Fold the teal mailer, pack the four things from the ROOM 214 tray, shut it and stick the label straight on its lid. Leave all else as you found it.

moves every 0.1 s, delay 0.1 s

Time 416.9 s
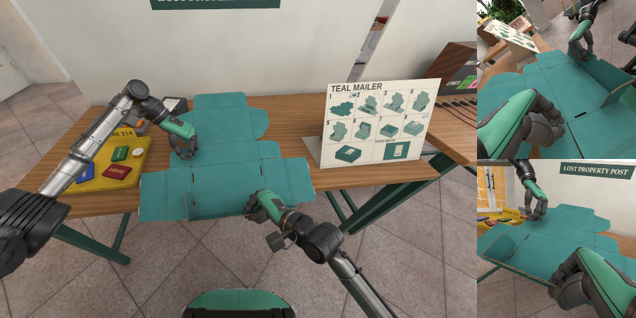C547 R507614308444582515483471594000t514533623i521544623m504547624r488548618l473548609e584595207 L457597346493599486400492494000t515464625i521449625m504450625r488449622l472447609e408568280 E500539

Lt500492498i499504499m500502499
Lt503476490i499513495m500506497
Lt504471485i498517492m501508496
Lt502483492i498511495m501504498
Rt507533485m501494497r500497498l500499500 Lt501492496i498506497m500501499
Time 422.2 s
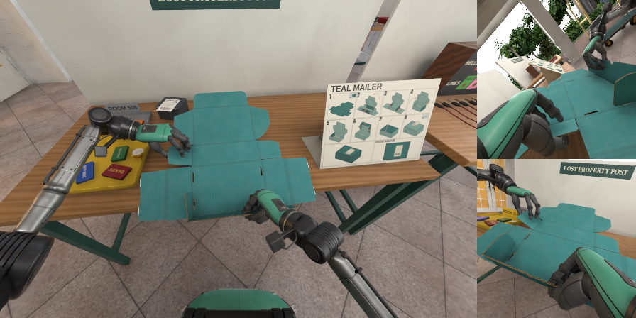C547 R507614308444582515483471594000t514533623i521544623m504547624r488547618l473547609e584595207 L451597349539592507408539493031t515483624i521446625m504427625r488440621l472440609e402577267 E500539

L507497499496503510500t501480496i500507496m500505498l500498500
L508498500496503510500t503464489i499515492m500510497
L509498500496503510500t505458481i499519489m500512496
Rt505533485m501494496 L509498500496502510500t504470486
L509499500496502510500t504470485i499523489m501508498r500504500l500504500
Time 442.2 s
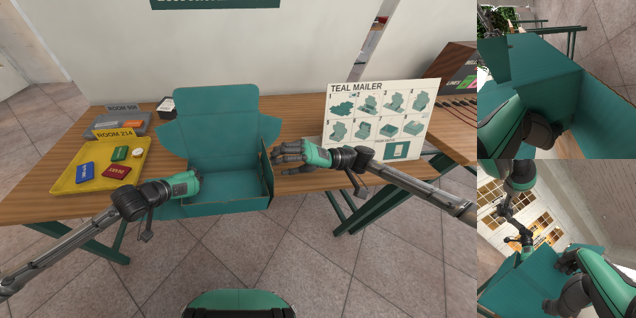C547 R529589332420558515440421487060t515509625i521584626m504584625r488585621l474583611e615561256 L459614334484558580401487490000t514462622i522449626m505449621r487453621l472450609e387576233 E500539

R472505507510496485500i500502500
R478509506511498483500
R483513505511500483500
R488518505510503483500
R492520504508506485500
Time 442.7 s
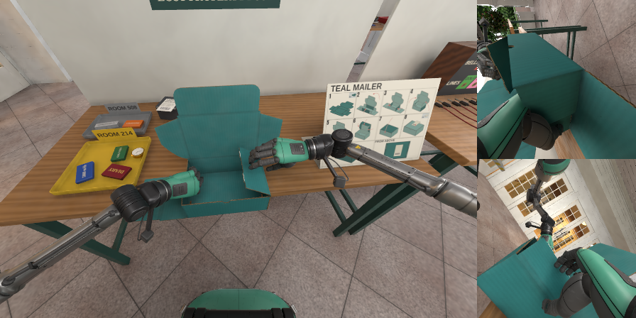C547 R518594335438575523422444471061t515509625i521587625m504584625r488585621l474583611e611559265 L459614334484558580401487489000t514462622i522449626m505449621r487452621l472450609e387576233 E500539

R496514503505505491500i500497500
R499506502502502496500
Ri500495499
R500500501
Ri500495500
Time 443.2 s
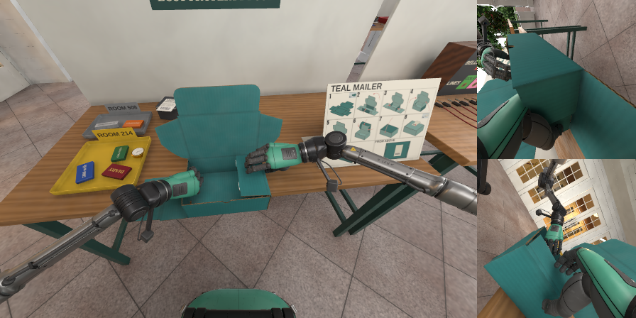C547 R517599336448580531415456472061t515509625i521586625m504584625r488585621l474583611e611557266 L459614334484558580401487489000t514462622i522449626m505449621r487452621l472450609e387576233 E500539

hold
R498502501500500499500t500502500i500495501m500497501r500497500l499505499
R495507503501502494500t500508500i500490500m500492500r500491500l499499498e499492506
R492512505501505488500t500507500i500491500m500492500l499496499e498487511
R493513504503507485500t500510499i500495500m501498499l499494499e498485511
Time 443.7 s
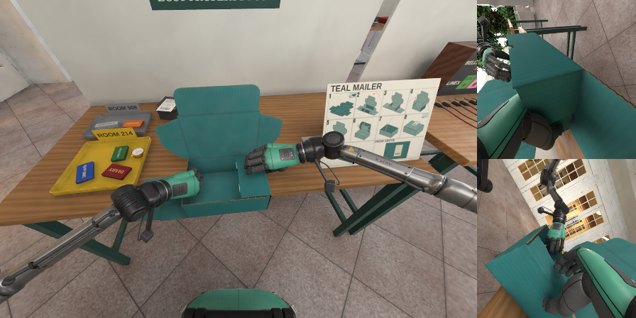C547 R516601337453582532412460473051t515513625i521581625m504579625r488580621l473583610e611556267 L459615334484558580401487489000t514462622i522449626m505449621r487452621l472450609e387576233 E500539

R496513503504507484500t500506499i500498500m500502500e499486509
R498511502504506485500t501508499i500497500m500499500r500498500l500497500e499485508
R498512502504506487500t501505500i500495500r500496500l500496500
R499511502504506489500t501505500m500497500l500496500
R500511502503505491500t501505500i500495500m500498500r500496500l500496500
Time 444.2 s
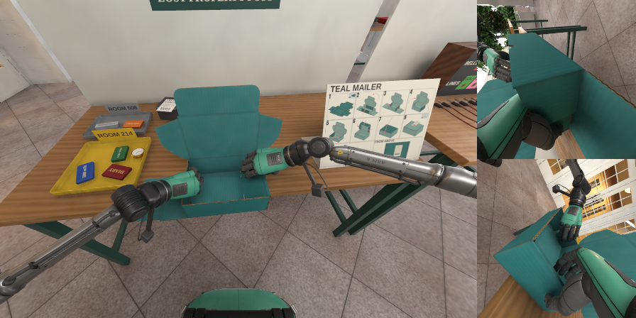C547 R515607338480588542403486483042t515519624i521576625m504576625r488574621l472576609e610549272 L459615334484558580401487489000t514462622i522449626m505449621r487452621l472450609e387576234 E500539

R500510502503503493500t501505500i500496500m500497500l500497500
R500508501502502495500t501505500i500495500r500497500l500497500
R500506501t501506499i500495499m500497500r500497500l500497500
R500505501500501499500t501508498i500494499m500497499r500497500l500497500
Rt501509498m500496499r500497500l500497500
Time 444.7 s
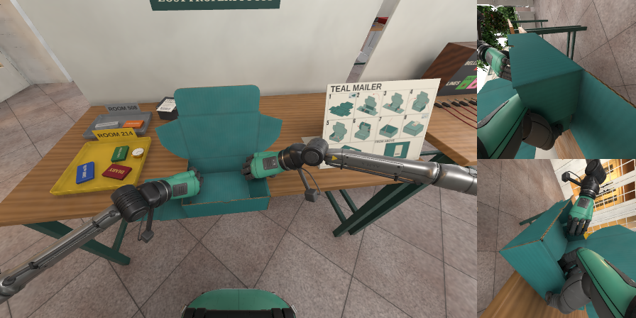C547 R516610339489588546401495487034t515523624i521571625m504572625r488569621l472571609e609547274 L459615334484558580401487489000t514462622i522449626m505449621r487452621l472450609e387577233 E500539

R500504500t501510498i500495499
Rt502510498i500495499m500498500
Rt502509499
Rt502505500i500498500m500500501
Rt502503500i500499500m500501500
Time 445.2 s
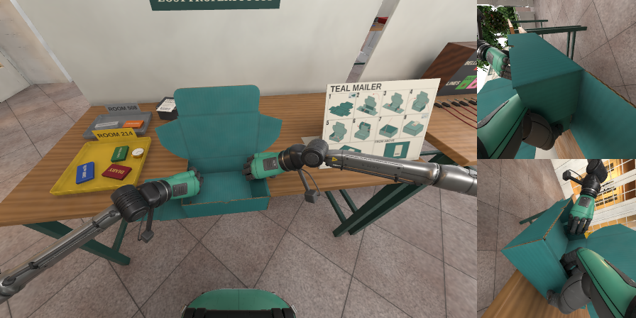C547 R516610339490588547401495488029t514526623i521569624m504569624r488567621l473569609e609547274 L459615334484558580401487489000t514462622i522449626m505449621r487452621l472450609e387576233 E500539

Rt502505499i500497500
R501503501500500499500t503516496i500492498m500497499
R503503501t503517495
R503503500499499501500t503518495i500490498m500496499r500498500l500498500
R502502500498497504500t503516496i500490498m500496500l500497500
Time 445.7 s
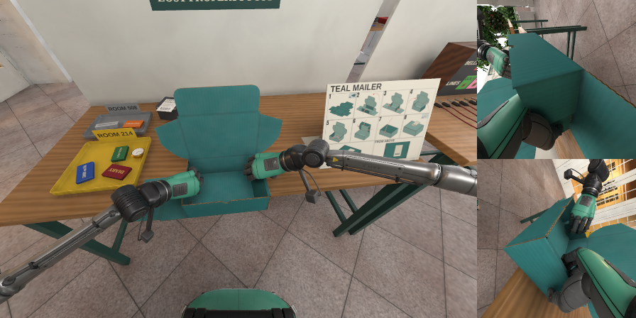C547 R517611339491588547401496488022t514530622i521567624m504567624r488567621l473569609e609547273 L459615334484558580401487489000t514462622i522449626m505449621r487452621l472450609e387576233 E500539

R503501499498496508500t503515496i499488497r500498500
R504501499498495510500t504516495i499486496m500496499r500498500l500498500
R505501499498494511500t504517495i499485496m500494498r500498500l500498500
R504501500498494511500t504517495i500484496m501493498r500498500l500498500
R504500500498494510500t504518494i500482495m501492497r500498500
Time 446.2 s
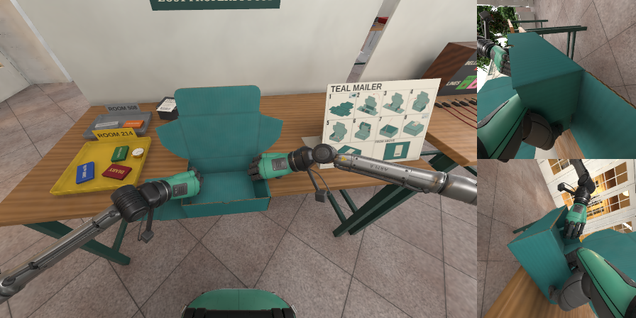C547 R519611338474586544404481480018t515534622i520568625m504566625r488564621l473565609e612551269 L459615334484558580401487490000t514462622i522449626m505449621r487452621l472450609e387576233 E500539

R504500501499495509500t504519494i500480494m501491497r500496499l500498500
R504500501t504519493i499479493m500490496r500495498
hold
R502500501t503520492i499478492m500489495r500495498l500498500
Rt503521492m500490496
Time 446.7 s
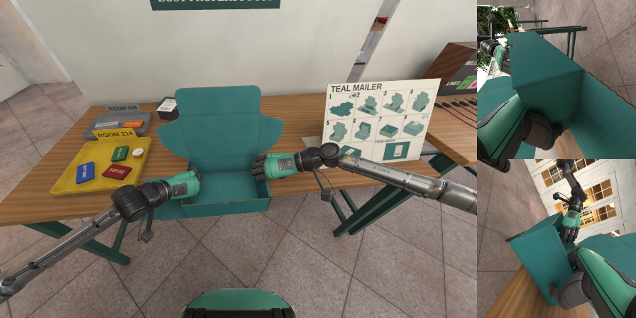C547 R520611338464584541407472475012t516537622i521564625m504563624r488562621l473563609e612555267 L459615334484558580401487490000t514462622i522449626m505449621r487452621l472450609e387576233 E500539

Rt503522491i499480492m500490496
Rt504523490i498481492m500490496l500497499
Rt504524489i498481492m501490496r501496499l501497499
Rt504525489l501497499
Rt504526488i500482493
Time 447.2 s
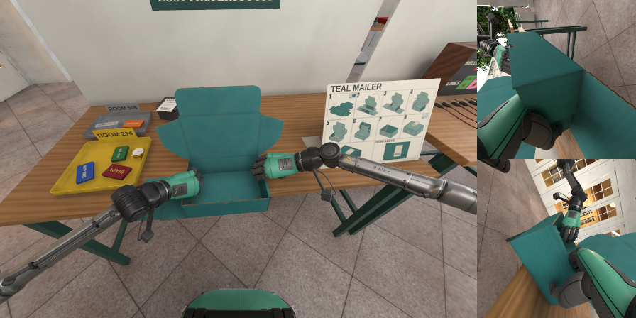C547 R520611338464584541407472475005t515538622i520559624m504559623r488560620l472561609e612555267 L459615334484558580401487490000t514462622i522449626m505449621r487452621l472450609e387576233 E500539

Rt505528487m500491496r500497499
R499500501500502496500t504521491i499487495m500494497r500498500
R497500501501505491500t502513496i498491497m500496499r500499500l501498500
R496501501501506490500t502508498i499494498m500497499
R497501501501506490500t502504499i500496499m500498499l500499500
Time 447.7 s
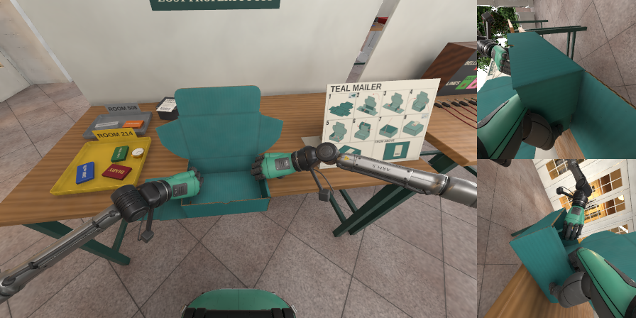C547 R520610339474586544404481480005t515538623i520558624m504558624r488559621l473561609e612552268 L459615334484558580401487490000t514462622i522449626m505449621r487452621l472450609e387576234 E500539

R497502501501505490500t501503499i500497499
R498502502501505491500t501501500i500498500m500499500r499500500e496486511
R499502502501503494500r499502501
Rt501502500
Ri500497499r500501501
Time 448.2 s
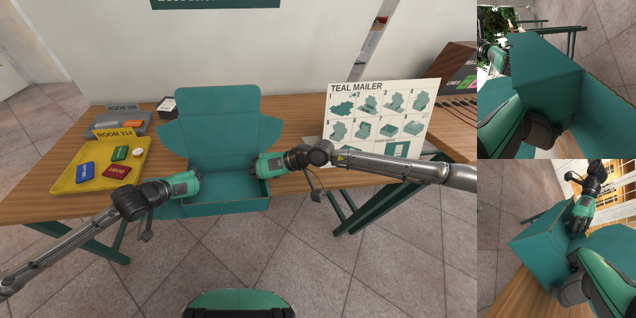C547 R519610338490588546401495487007t516537623i521558625m504558624r487560621l473560609e611545273 L459614334484558580401487490000t514462622i522449626m505449621r487452621l472450609e387576233 E500539

Rt500502500m500498500
Rt500506498i500495498m500497499r500499500
Rt502519493i499489496m500494498r500497499
R501501502t504533483i499481492m501490495r501495498l500499500
R502501501499499503500t505536479i499478490m501488494r501495498
R503501501499497507500t505536479i498477489m501487494l500498500
R503501501498495509500
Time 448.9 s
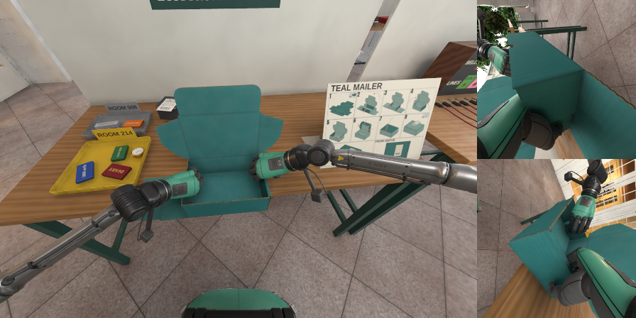C547 R520611339488588546401494486003t516540623i521558625m505558624r488558621l473559609e611545272 L459614334484558580401487490000t514462622i522449626m505449621r487452621l472450609e387576233 E500539

R503501501498494510500t505535480m500486493l501498499
R503501500498495511500r500495498l501497499
R503501500499495511500
hold
R501500501500499504500
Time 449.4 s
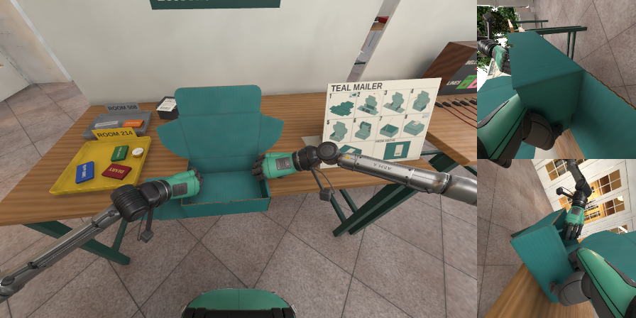C547 R520611338469585542405477477003t516540623i522558625m504558624r488559621l473561609e612551268 L459614334484558580401487490000t514462622i522449626m505449621r487452621l472450609e387576233 E500539

hold
hold
R501507501 L498503499t505472487i497522489r501504498
R501513500t504534480l501496499 L499498500500500500500t502490497i499508497r500501499
R501514500 L503494503495504499500t500501500i500499500m500499500r500499500l500499500
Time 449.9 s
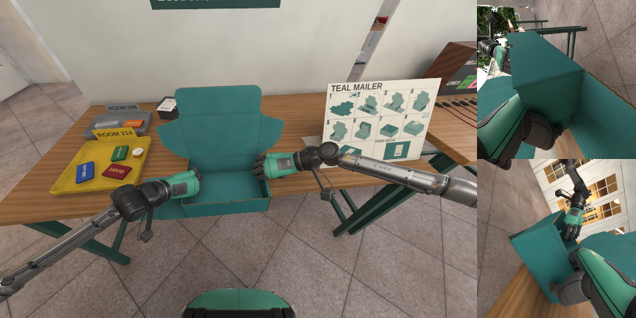C547 R520611339468585542406476477003t516540623i522558625m504558624r487559621l473561609e612552268 L459614334484559579401487490000t514462622i522449626m505449621r487452621l472450609e387576233 E500539

Rt505536478i497478490m500489495l500497499 L508490505489507497500t500501500m500499500r500499500l500498500
L512490505487509496500t500501499i500499500m500498500r500498500l500497500
L516491502488510495500t500502499i500498500m500497500r500497500l500497500
L518492502491509496500t500505500i500491500m500493501r500493500l500495500
L520494504493506497500t501511501i500483499m500485503r500483500l500484500
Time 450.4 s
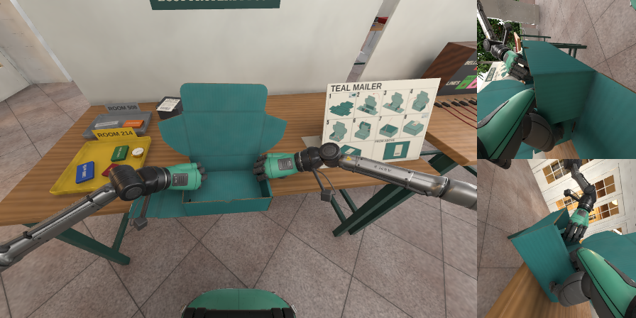C547 R521611339467584543406474477003t516541622i525558625m503558624r487559621l472560609e612553267 L464611334496571570400491503005t514466622i522447626m505447621r487449621l472447609e385571243 E500539

L520497507495505498500t501518502i500480500m500482504r500479500l500482500
L519499510497504499500t501523501i499481500m500479503r501479500l500479500
L516500512t500525499i499484499m499481501r501486501l500480500
L513501513t500520498i500491499m499488500r500488500
L511501513m500496500r500493500
